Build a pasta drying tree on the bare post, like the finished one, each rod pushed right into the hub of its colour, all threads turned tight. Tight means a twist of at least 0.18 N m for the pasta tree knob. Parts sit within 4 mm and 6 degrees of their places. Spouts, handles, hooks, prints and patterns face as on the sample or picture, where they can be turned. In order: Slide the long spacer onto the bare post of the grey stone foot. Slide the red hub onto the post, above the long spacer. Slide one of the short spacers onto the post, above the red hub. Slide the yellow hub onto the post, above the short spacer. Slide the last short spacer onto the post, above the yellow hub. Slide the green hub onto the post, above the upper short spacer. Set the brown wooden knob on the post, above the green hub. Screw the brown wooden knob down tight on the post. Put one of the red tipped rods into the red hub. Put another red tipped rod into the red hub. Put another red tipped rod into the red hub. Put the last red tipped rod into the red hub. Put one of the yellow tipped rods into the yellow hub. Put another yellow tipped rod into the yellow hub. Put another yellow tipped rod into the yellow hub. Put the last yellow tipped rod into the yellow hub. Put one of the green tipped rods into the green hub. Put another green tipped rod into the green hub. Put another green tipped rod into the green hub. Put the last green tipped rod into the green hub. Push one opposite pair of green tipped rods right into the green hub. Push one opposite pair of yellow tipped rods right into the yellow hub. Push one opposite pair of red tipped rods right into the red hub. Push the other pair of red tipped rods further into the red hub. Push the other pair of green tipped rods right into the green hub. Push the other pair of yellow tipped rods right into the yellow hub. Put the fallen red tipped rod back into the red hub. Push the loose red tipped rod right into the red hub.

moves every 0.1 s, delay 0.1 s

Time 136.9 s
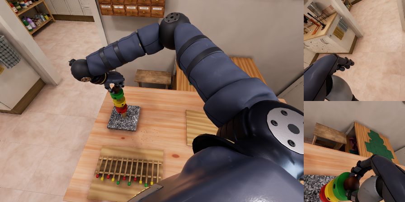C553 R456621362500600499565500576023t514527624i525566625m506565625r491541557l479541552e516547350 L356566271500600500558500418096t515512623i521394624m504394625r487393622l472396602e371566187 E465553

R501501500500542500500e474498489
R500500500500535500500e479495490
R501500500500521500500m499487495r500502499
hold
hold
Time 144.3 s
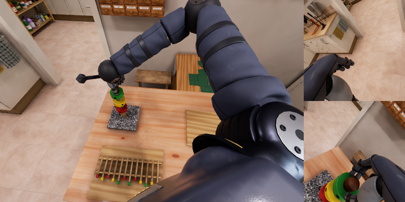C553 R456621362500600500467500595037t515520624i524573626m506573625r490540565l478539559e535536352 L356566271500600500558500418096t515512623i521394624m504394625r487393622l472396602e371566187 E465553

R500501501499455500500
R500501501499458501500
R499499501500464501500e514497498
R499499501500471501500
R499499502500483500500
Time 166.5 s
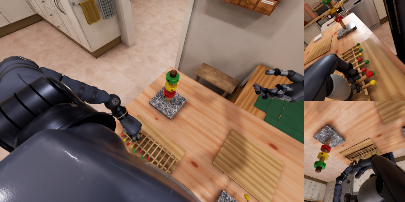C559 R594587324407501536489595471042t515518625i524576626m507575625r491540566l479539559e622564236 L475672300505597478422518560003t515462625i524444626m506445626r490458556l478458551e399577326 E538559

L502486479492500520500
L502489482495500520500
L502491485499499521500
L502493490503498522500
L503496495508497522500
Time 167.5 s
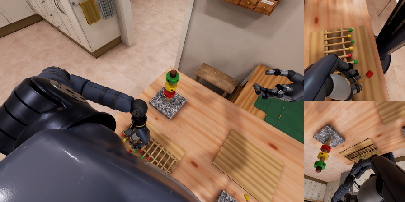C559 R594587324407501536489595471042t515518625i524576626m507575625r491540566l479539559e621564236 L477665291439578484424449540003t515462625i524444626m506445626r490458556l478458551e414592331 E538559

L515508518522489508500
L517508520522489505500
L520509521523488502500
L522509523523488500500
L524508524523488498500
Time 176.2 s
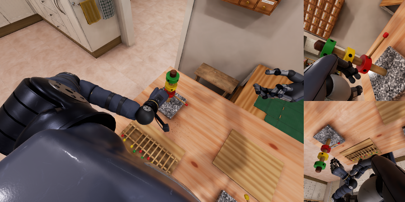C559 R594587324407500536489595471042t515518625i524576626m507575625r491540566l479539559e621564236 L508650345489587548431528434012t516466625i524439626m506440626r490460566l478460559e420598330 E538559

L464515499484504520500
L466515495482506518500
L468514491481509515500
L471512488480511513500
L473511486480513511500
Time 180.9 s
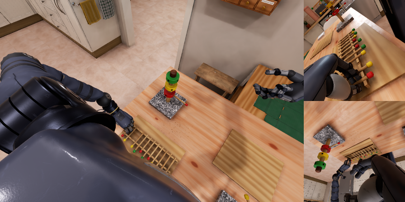C559 R594587324407500536489595471042t515518625i524576626m507575625r491540566l479539559e621564236 L464684315514598487424519562004t515463625i524443626m507444627r490460566l478460559e400575328 E538559

Lt501488496i499504498m499505497r500500497l500500498
Lt501487496i499505498m499507497l501500497
Lr500500497
L500499500r500500497l501499498
L500497500i499506498r500500497l500500498
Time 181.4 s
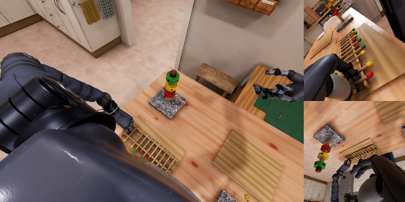C559 R594587324407500536489595471042t515518625i524576626m507575625r491540566l479539559e622564236 L464684315514598487424519562003t515462625i524443625m506444626r490460563l479460557e400575328 E538559

L500494500
L500490500r500500497l500500498
L501488500
L501487500r500499497l500499498
L500488500
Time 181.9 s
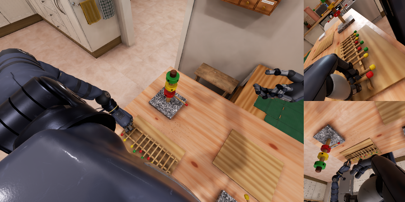C559 R594587324407500536489595471042t515518625i524576626m507575625r491540566l479539559e622564236 L464679315514598487424519562003t515462625i524444625m506444626r491460559l479460554e399572328 E538559

L500491500l500499498
L500495500r499499499
L500498500
hold
Lr500498499
hold
L500499500
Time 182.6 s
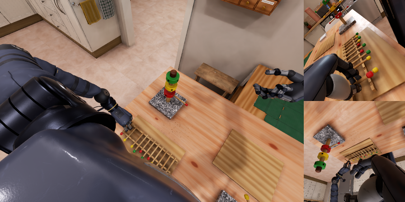C559 R594587324407500536489595471042t515518625i524576626m507575625r491540566l479539559e621564236 L464676315514598487424519562003t515462625i524444625m506444626r490458556l478459551e398569329 E538559

L501494504498496502500
L502489510495490505500
L504486523492485508500
L507485537490481511500
L511485546489479512500
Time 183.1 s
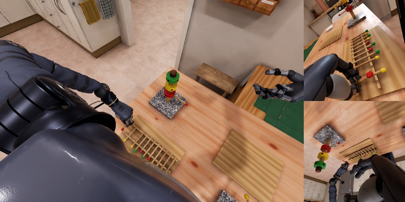C558 R594587324407500536489595471042t515518625i524576626m507575625r491540566l479539559e622564236 L465671322508598481413516546003t515462625i524444625m506444626r490457556l478459551e398566329 E538559

L513487549488478512500e510503510
L516489550488478512500
L518490551489479513500
L520492548489479513500
L522493546490479513500
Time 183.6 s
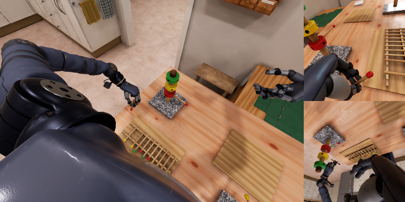C559 R594587324407501536489595471042t515518625i524576626m507575625r491540566l479539559e622564236 L472665346498593462400501510003t515462625i524444625m506444626r490457556l478459551e404569334 E538559

L523494543490479514500
L525495541490478513500
L526496537490478513500e530508516
L527497533491478513500e532505516
L528497530491477512500e531504514
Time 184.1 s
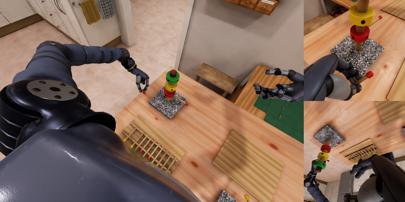C559 R594587324407501536489595471042t515518625i524576626m507575625r491540566l479539559e622564236 L487661370496581441409472469003t515462625i524444625m506444626r490457556l478459551e418576342 E538559

L528498527491477511500
L529498524491477511500
L529498520491477511500
L529499516491477511500
L530499514491477510500
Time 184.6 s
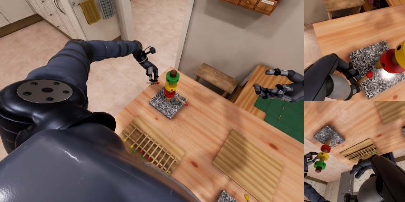C559 R594587324407501536489595471042t515518625i524576626m507575625r491540566l479539559e622564236 L503660383508569428438447442003t515462625i524444625m506444626r490457556l478459551e436579349 E538559

L530500511491477510500
L530501507490477510500
L531500504490477509500
L530500502490477509500
L530501499490476510500e526497502
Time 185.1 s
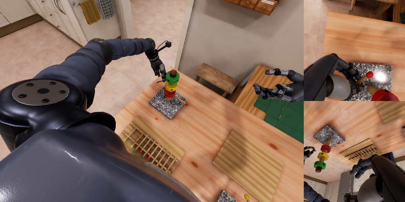C559 R594587324407501536489595471042t515518625i524576626m507575625r491540566l479539559e621564236 L521659387529558424478427435003t515462625i524444625m506444626r490457556l478459551e453580352 E538559

L530501496490476510500e525496502
L529501493490477510500
L527502490490478510500
L522502488490478509500
L517501488490480509500
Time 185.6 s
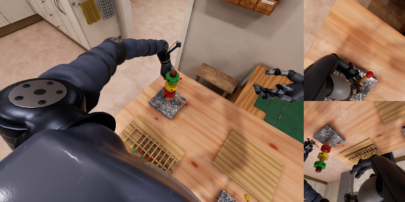C559 R594587324407500536489595471042t515518625i524576626m507575625r491540566l479539559e621564236 L538660384551552431519415450003t515462625i524444625m506444626r490457556l478459551e466579352 E538559

L510500491492485507500
L503500494495490504500
L499500497
L499500499499499501500
hold
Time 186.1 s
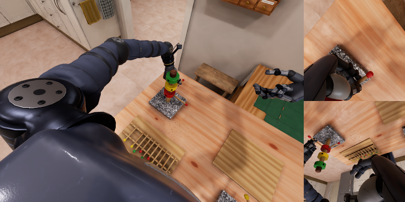C559 R594587324407500536489595471042t515518625i524576626m507575625r491540566l479539559e621564236 L541660381560550438535413464003t515462625i524444625m506444626r490457556l478459551e468579352 E538559

hold
L499499499501499499500
L498498499501499498500
L496498498501499498500
L496499497
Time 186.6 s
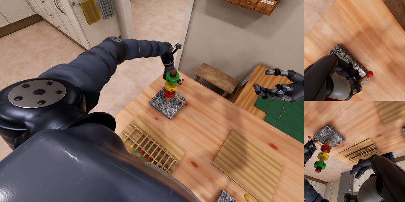C559 R594587324407500536489595471042t515518625i524576626m507575625r491540566l479539559e621564236 L541660381561550438535413464003t515462625i524444625m506444626r490457556l478459551e466579352 E538559

L496500497498500498500
L498501498495500495500
L498502498494500494500
L498501498495500495500
L498500498497500497500
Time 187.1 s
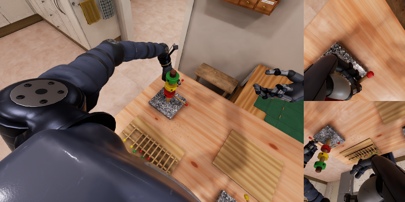C559 R594588324407500536489595471042t515518625i524576626m507575625r491540566l479539559e621564236 L540660379565541436528409470003t515462625i524444625m506444626r490457556l478459551e463581351 E538559

hold
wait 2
Lt500494498i499503499m500504498
L498501498t500501500i500500501m500501500
Lt500502500i500498500m500498500
L497500499t500503500i500497500m500497500
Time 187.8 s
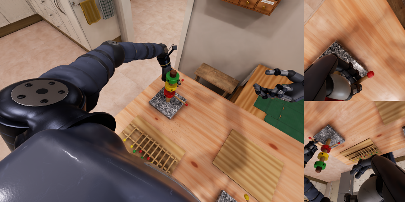C559 R594587324407500536489595471042t515518625i524576626m507575625r491540566l479539559e621564236 L540660379566539436527408472004t516463625i524444626m507444626r490457556l478459551e463582351 E538559

L496497504t500503500i500496500m500495500
L495495509500501500500t500504500i500496500m500496500
L495495510501503498500i500499500r500501502l500500502
L493495508504506496500t499501499m500499499r500502504
L486494508508512493500m500501499r500501503l501502505
